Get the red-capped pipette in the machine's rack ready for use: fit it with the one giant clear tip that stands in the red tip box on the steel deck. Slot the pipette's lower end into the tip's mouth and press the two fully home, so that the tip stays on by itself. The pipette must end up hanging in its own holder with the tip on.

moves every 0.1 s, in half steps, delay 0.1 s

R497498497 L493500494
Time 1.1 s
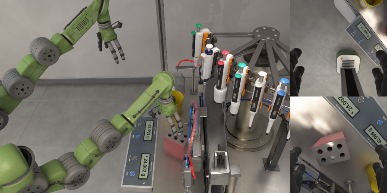C544 R500739451500600500437500578126t518426647i518574647m482574647r482426647e442695403 L439690528500600500563500422126t518574647i518426647m482426647r482574647e380648480

R497496497496496493500t500506500i500494500m500494500r500506500
R495490495491492481500t500512500i500489500m500489500r500511500
R495480490484486468500t500511500i500489500m500489500r500511500 L493502496
R495470488477482458500t500509499i500489499m500490499r500510499
R494462486474480453500t500506500i500489500m500489500r500511500
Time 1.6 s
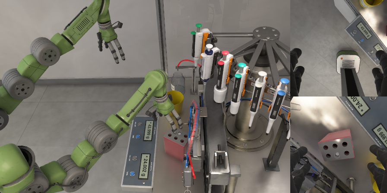C544 R501736449520597490432521570106t518439647i518561647m482561647r482439647e434698404 L439690528500600500563500422126t518574647i518426647m482426647r482574647e380648481

R492458483473478451500t500505500i500489500m500489500r500511500
R493456481471478450500t500506500i500488500m500488500r500512500
R493458479469480449500t500507500i500489500m500489500r500511500
R495460480468480451500t500508500i500489500m500489500r500511500
R500464479468480453500t500508500i500488500m500488500r500512500
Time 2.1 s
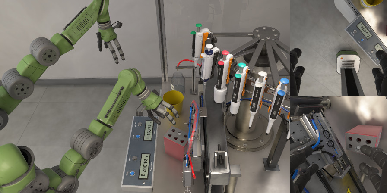C544 R501724445562574476440565546079t518449647i518544647m482544647r482456647e419708403 L438690528500600500563500422126t518574647i518426647m482426647r482574647e380649481

R502468480468480453500t500508500i500488500m500488500r500512500
R504472480466482453500t500509500i500495500m500495500r500505500
R505474481466482451500t500509500i500495500m500495500r500505500e463554471
R508472479466482451500t500511500i500497500m500496500r500504500
R509472477466482451500t500502500i500494499m500494499r500506499
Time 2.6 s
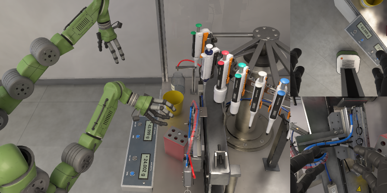C544 R503715440590534473469594514054t518463647i518533647m482533647r482467647e408722395 L438690528500600500563500422126t518574647i518426647m482426647r482574647e380649481

R510468474466482451500t500511498i500480495m500480495r500520495
R510462472468482451500t500504500i500499500m500499500r500501500
R509454467469482449500t500510498i500492498m500492498r500508498
R507446462471484448500t500499501i500510502m500509502r500491502
R501440459471484448500i500507501m500507501r500493501
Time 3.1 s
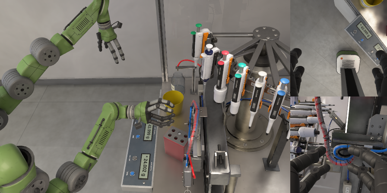C544 R506703433598486485512598484035t518473646i518524645m482523645r482477645e402735382 L438690528500600500563500422126t518574647i518426647m482426647r482574647e380649481

R498428456469484449500
R496420455467484449500
R494412455466484451500
R492408454464484452500
R496404455458486457500
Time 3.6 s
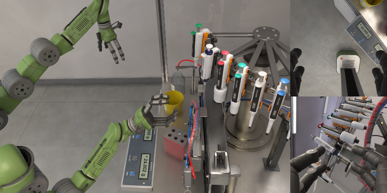C544 R504680423583445510554575462046t518469647i518531646m482531646r482469646e398742369 L438690528500600500563500422126t518574647i518426647m482426647r482574647e380649481

R501406459455488462500
R509414461451490467500
R521426464446492476500
R538440467442494485500e584502497
R553456474441496496500e590474492
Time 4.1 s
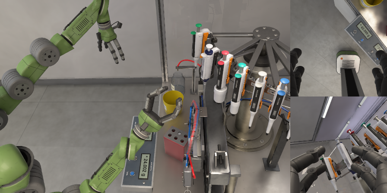C544 R508659415566439544573537442046t518469647i518531646m482531646r482469646e410746366 L438690528500600500563500422126t518574647i518426647m482426647r482574647e381649481

R567468476440496506500
R577476478440496514500
R579472479443496519500
R579462479443498523500
R569446478446498522500
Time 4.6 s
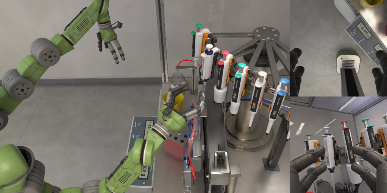C544 R528653410569477569572512432046t518469647i518531646m482531646r482469646e434725361 L439690528500600500563500422126t518574647i518426647m482426647r482574647e381649481

R551432475451500517500
R529434477461500512500
R512444480473502507500
R501464488484502504500
hold
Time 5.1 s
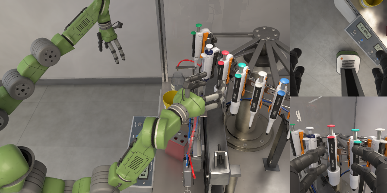C544 R537640405570505571572498430046t518469647i518531646m482531646r482469646e446698358 L439690527500600500563500422126t518574647i518426647m482426647r482574647e381649481

R498494501
hold
hold
R499506510
R505514524
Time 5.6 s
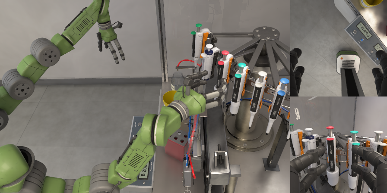C544 R538641405570506571571498430046t518469647i518531646m482531646r482469646e446698358 L439690528500600500563500422126t518574647i518426647m482426647r482574647e381649481

R513524543
R517532557502498501500
R521532558
R526524553
R527514545501500498500
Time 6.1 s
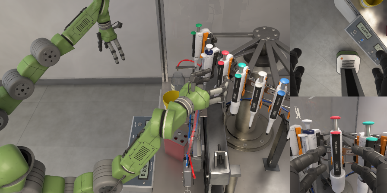C544 R544648418569506572572499431046t518469647i518531646m482531646r482469646e448701365 L439690528500600500563500422126t518574647i518426647m482426647r482574647e381649481

R527508537
R523504527
R515502521
R507502512
hold
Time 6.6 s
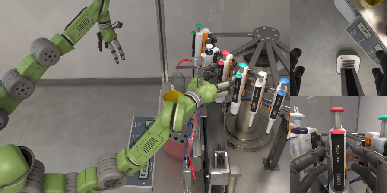C544 R550650425569505572572498431046t518469647i518531646m482531646r482469646e450699369 L439690528500600500563500422126t518574647i518426647m482426647r482574647e380649481

hold
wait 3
R494496500
hold
R494496500
hold
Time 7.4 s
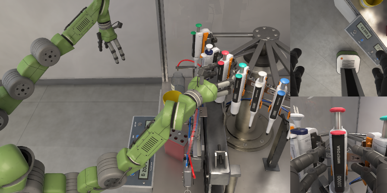C544 R550650426569505572572498431046t518469647i518531646m482531646r482469646e450699369 L439690528500600500563500422126t518574647i518426647m482426647r482574647e380649481

hold
R496498499t500503500i500498500m500498500r500502500
Rt500505500i500496500m500496500r500504500
Rt500505500i500496500m500496500r500504500
Rt500505500i500495500m500496500r500504500
Rt500505500i500496500m500496500r500504500
Rt500505500i500496500m500496500r500504500
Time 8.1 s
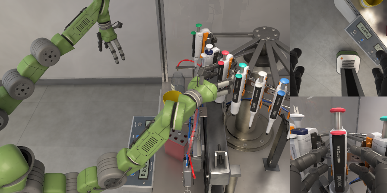C544 R550650425569505572572498431035t518476647i518526646m482527646r482473646e450699369 L439690528500600500563500422126t518574647i518426647m482426647r482574647e381649481

Rt500505500i500496500m500496500r500504500
Rt500505500i500496500m500496500r500504500
Rt500505500i500496500m500496500r500504500
Rt500501499i500496500m500496500r500504500
Rt500500499i500501500m500496500r500504500
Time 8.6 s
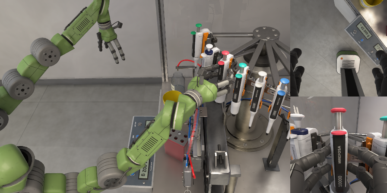C544 R550650425569505572572498431024t518482647i518522647m482521646r482479646e450699369 L439690528500600500563500422126t518574647i518426647m482426647r482574647e380649481

Ri500501500m500501500r500504500
Ri500499500m500499500r500499500
Rt500509497i500485496m500487496r500512496
Rt500519492i500472488m500472488r500525488
Rt500526488i500463481m500464481r500535481
